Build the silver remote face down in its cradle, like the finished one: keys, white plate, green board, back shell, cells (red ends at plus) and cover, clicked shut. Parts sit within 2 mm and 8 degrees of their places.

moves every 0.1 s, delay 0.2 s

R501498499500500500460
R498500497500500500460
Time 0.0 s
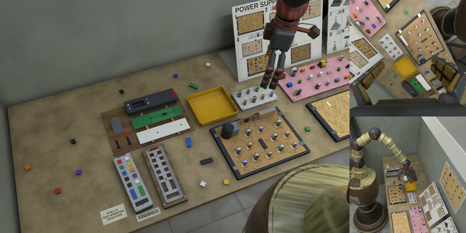C553 R575675422500600499479499402132e583530350

R495504493501500501460
R489510487501499501500
R483515481501497500460
R477521474500494500460
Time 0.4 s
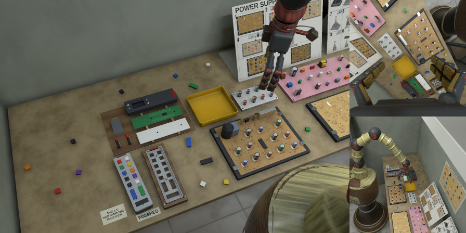C553 R574677420500600500479500402129e582530350

R471527469500491500460
R467530466500488501460
R466531464500487501460
R466531463500486501460
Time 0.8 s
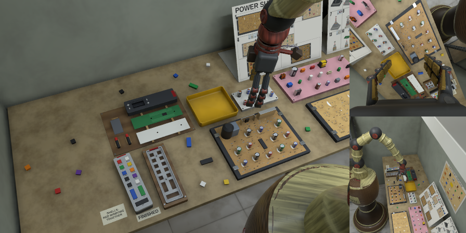C553 R563687410501600500490500401095e577532350

R466532463500486501460
R465533462500486501462
R465532463500486501500
R468531466500487501500
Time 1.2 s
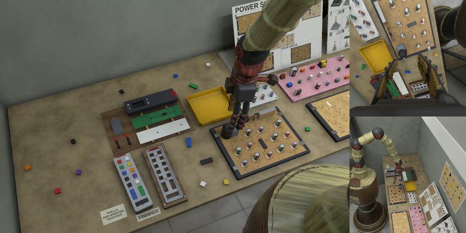C553 R548701394501600500510500400058e567537351

R471530469500488501500
R477530475500490501500
R484530483500493501500
R491527489
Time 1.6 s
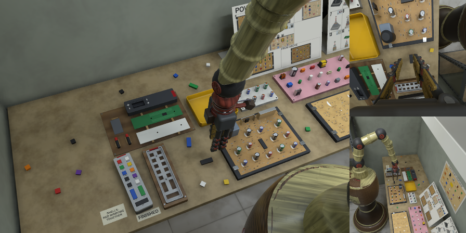C553 R534715381501600500528500404034e554546352

R495523495500498501500
R499517497500499501500
R500511498
R501504499
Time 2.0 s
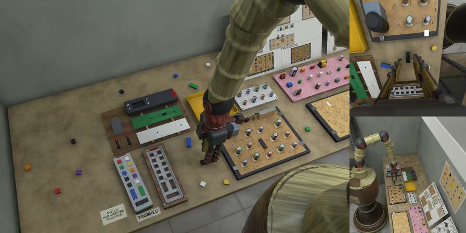C553 R531726377501600500533500406034e546555356

hold
hold
hold
hold
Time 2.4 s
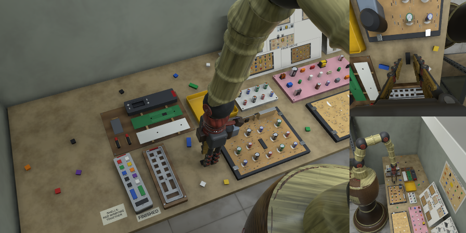C553 R531729377500600500533500406034e545558357

R500499499
hold
R501498498
R501497498
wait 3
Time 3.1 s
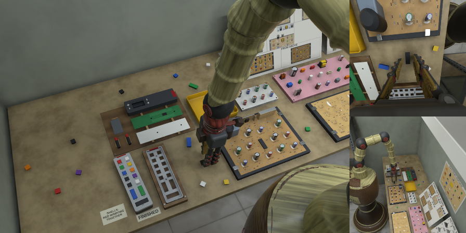C553 R531729377500600500533500406034e545558357

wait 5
R501498499
hold
hold
hold
R502504500500500500496
R502511500
R501514499
R500513499
R501510499
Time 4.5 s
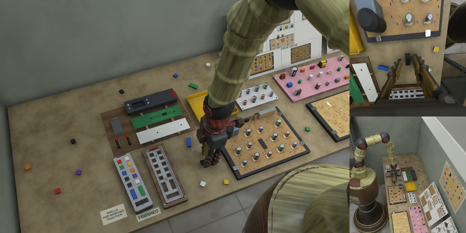C553 R531731377500600500533500406034e544560358

R501506500
hold
hold
hold
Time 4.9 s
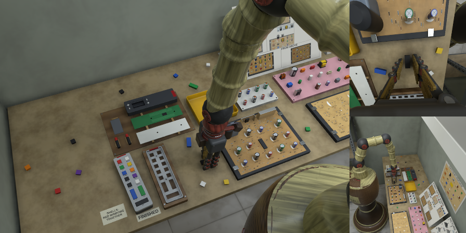C553 R531736377500600500533499406030e543564360

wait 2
R501497499
R501493499501500501490
R501492499500500501482
R501495499500500500500
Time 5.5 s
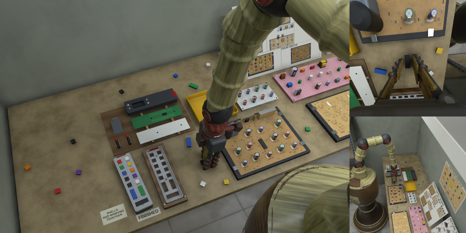C553 R531736377500600499533499406030e543564360

hold
hold
hold
R501498499
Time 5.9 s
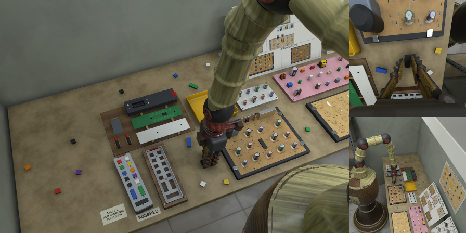C553 R531734377500600500533500406020e544562360

hold
hold
hold
R500492499
R500485498
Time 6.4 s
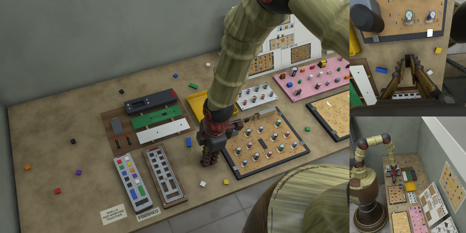C553 R531734377500600500533500406016e544562360

R498475496
R493470491
R482470480500499500500
R472476468
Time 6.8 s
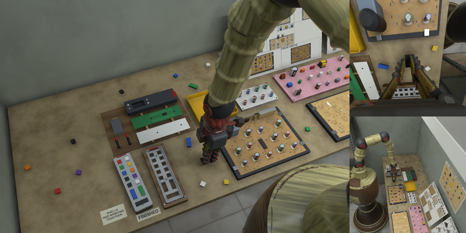C553 R530727376500600500533500406016e545557357

R465486460499498500500
R462494457
R463499459499498501500
R467500463499498501500
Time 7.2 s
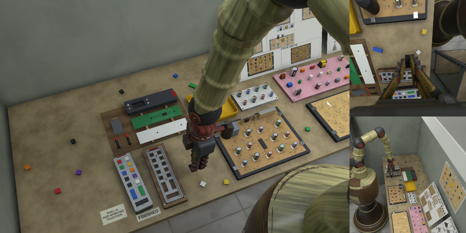C553 R518719363501600501535500406016e540549344

R473504468
R479510475
R486515484
R493517492
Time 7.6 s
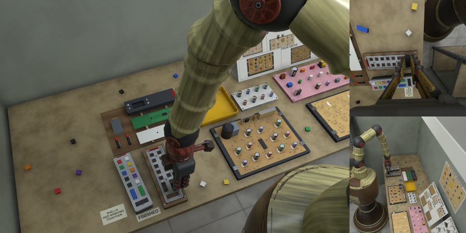C553 R505720349501600501537500407016e531550334

R498514497
R501509498
hold
R500500500
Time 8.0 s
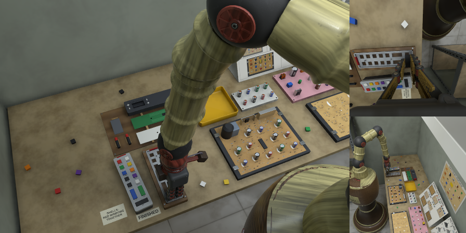C553 R502726345500600500536500407016e525556333

hold
R501499500500499500500
hold
hold
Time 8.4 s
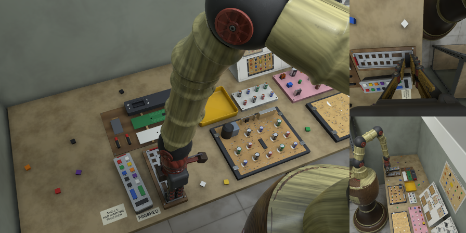C553 R502728345500600500537500407016e524557333

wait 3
R501501501
R502504502
R502505501
R501503500
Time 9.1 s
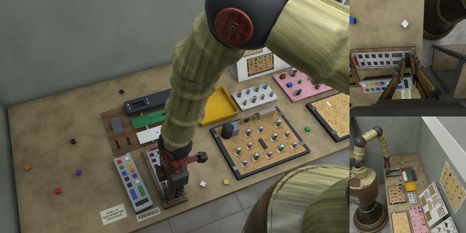C553 R502728346500600500537500407016e524557333

R501501500
R501501500
R501501500
hold
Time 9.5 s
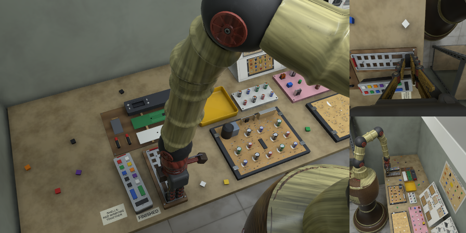C553 R502730346500600500537500407016e523559334

R500499499
hold
R501499500
R501499500
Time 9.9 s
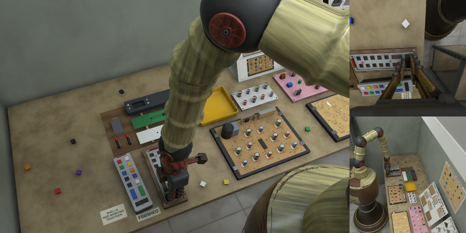C553 R502731346500600500537500407016e523559335

hold
hold
R501498499
R501497499500500500510
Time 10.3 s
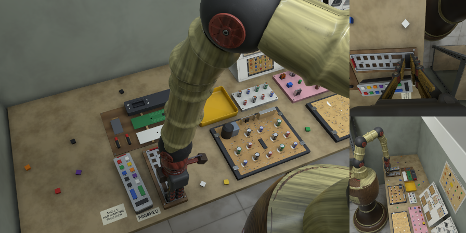C553 R502731346500600500537500407016e523559335

R501498500500500500507
hold
hold
hold
hold
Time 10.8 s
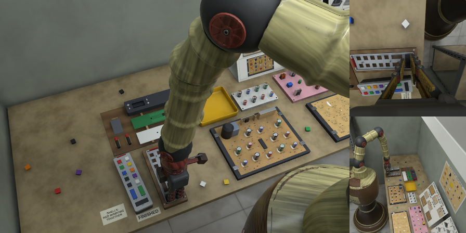C553 R502731346500600500537500407020e523559335

R501497499500500500512
R501491500
R503483501500502501500
R511477504500513501500
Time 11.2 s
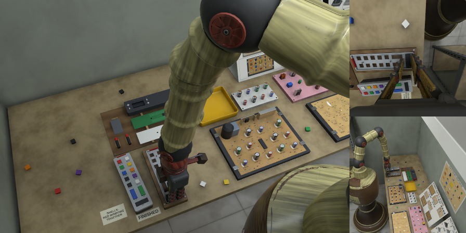C553 R503730346500600500537500407023e523559335

R522475508500524500500
R531482513500533500500
R537492516500538500500
R539501516499540499500
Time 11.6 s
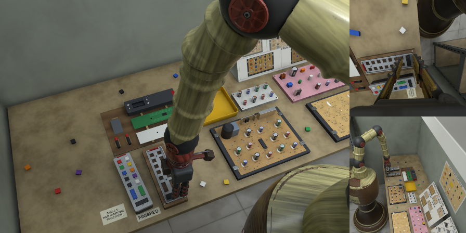C553 R507722348500600500520500402035e530551334

R536506515500538499500
R527513511500528500500
R517517506500516500500
R508515502500507500500
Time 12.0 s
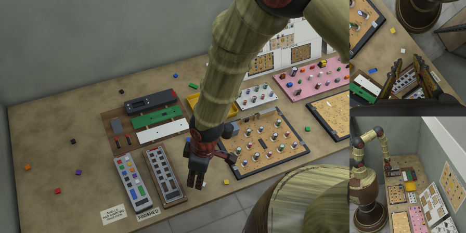C553 R522722354500600500465500406035e538550341

R503510500
R501505499e496507502
Re496503501
hold
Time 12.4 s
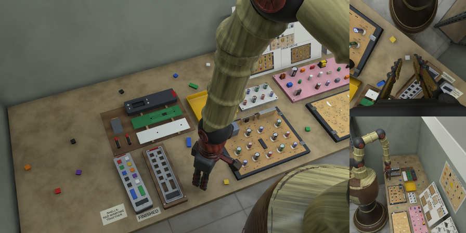C553 R526728356500600500451499413035e538555345

hold
hold
hold
hold
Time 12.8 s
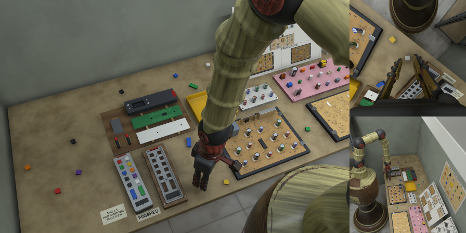C553 R526729356500600500451500413035e538556345

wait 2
R501503499500498500496
R501507499500497500500
R502510499
R501509500500499500500
R501506500
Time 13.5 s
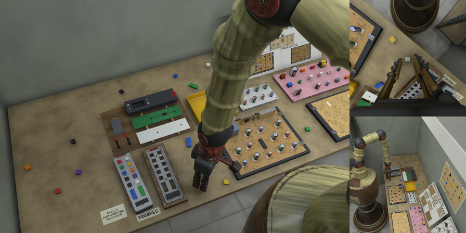C553 R526731356500600500454500411035e537558346

R501503499
R501501499
hold
hold
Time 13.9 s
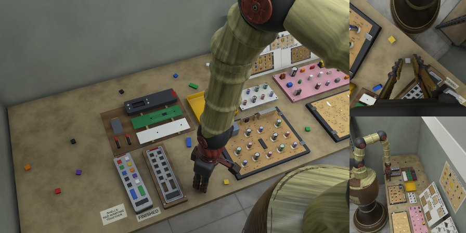C553 R526734356500600500454500411031e536561347

R501499499500500500482
Re509502491
Re510502490
Re510502490
Re510502490
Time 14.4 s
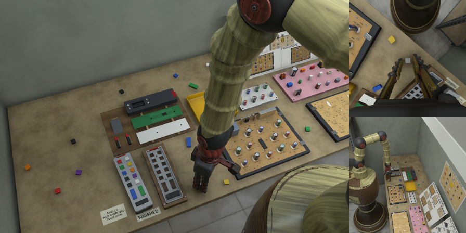C553 R526734356500600500454500411031e536561347

Re510502490
Re510502490
Re510502490
R501498499501500501496
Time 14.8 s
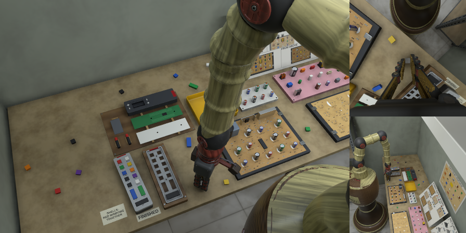C553 R526734356500600500454500411016e536561347

Re510503489
R501499499500500500500
Re506502494
hold
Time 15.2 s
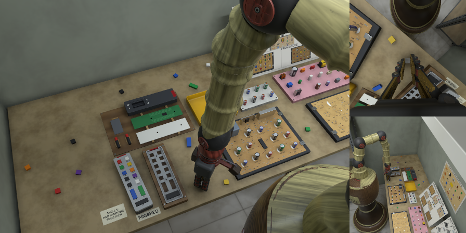C553 R526734356500600500454500411016e537561346

hold
R500498499
hold
hold
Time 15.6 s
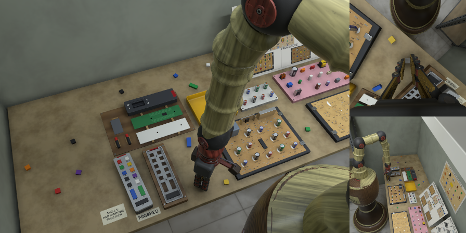C553 R527734356500600500454500411016e538561346

hold
R501492500
R500483500
R495472503500503500500
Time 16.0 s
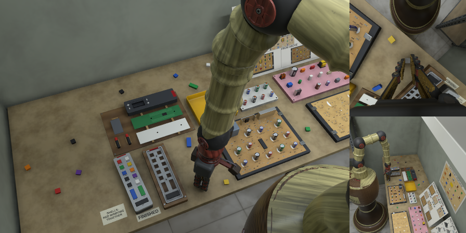C553 R526734356500600500454500411016e537561346

R488467506500507500500
R473469516500514500500
R459477525499522500500
R448487531499526500500
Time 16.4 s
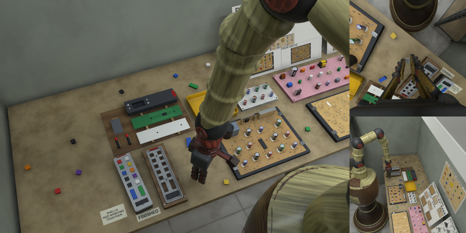C553 R523723358500600500448500414016e541553342

R446495533500526500500
R449499531500525501500
R453500529500524502500
R461505523501519501500
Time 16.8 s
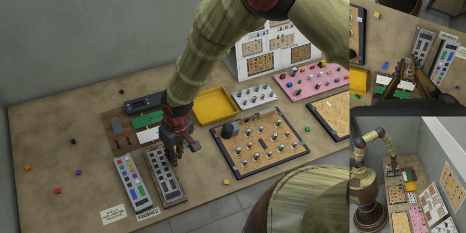C553 R501719372501600500421501439016e535553343

R470512518501514501500
R482519511501508501500
R492520505501504501500
R498516501
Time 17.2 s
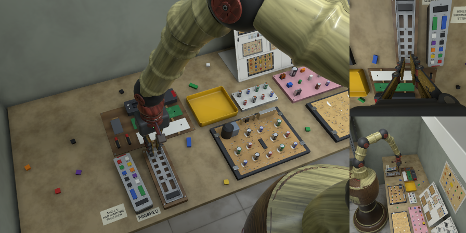C553 R485723382501600500408501461016e526561348

R500509499
R501503498
Re503507499
R501499499
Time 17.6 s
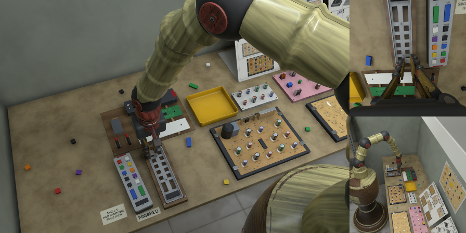C553 R484729382500600500407501463016e523567350

hold
hold
hold
hold
hold
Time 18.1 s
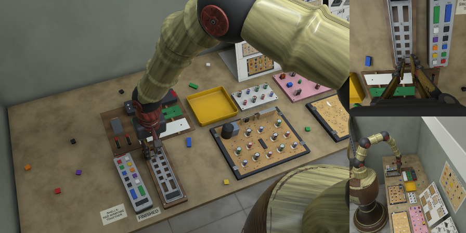C553 R484730382500600500407500463016e523568350

hold
R501500499
R501501499
R501501499
R500500499
R500500499
hold
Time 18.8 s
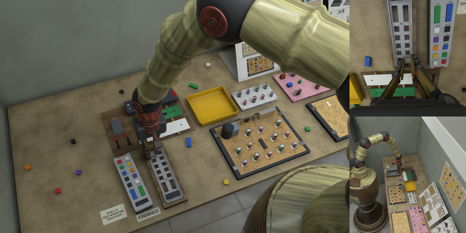C553 R484731382500600500407500463016e523569350

R501499499
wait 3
R501498499
R501497499500500500510
R501497499500500500507
hold
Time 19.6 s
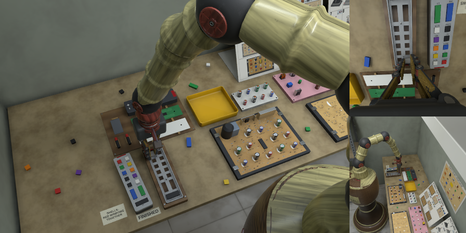C553 R484731382500600500407500463016e523569350

hold
hold
hold
R500497499500500501512
